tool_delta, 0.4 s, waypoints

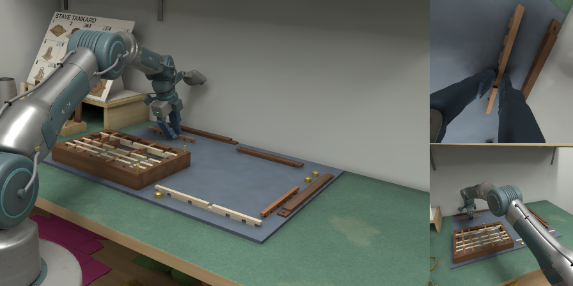R -101 480 1508, 21 92 32, 51 -39 77, 14. Base. Camera 506, 2 32 95, 100 -6 0

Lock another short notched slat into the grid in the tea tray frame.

R499499502
